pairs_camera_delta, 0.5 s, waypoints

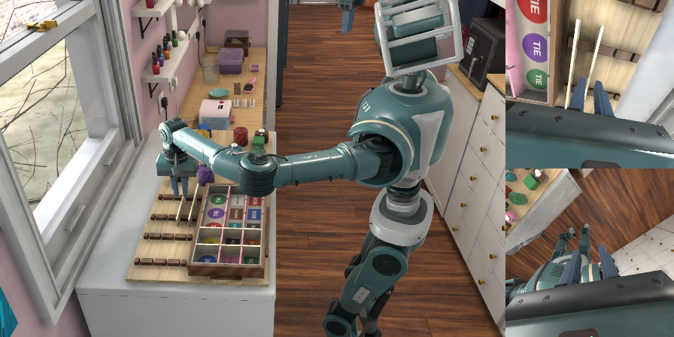R 314 -467 1427, -1 83 56, 47 -49 73, 30. L -212 70 1267, 0 82 57, -100 -3 4, 15. Base. Camera 843, 0 -83 -56

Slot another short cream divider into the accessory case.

R: position x=+0 y=+0 z=+0 | L: position x=+2 y=+33 z=+23 rotation rx=+0.0 ry=-0.1 rz=+0.0 | base forward=+0 left=+0 turn_left=+0.0
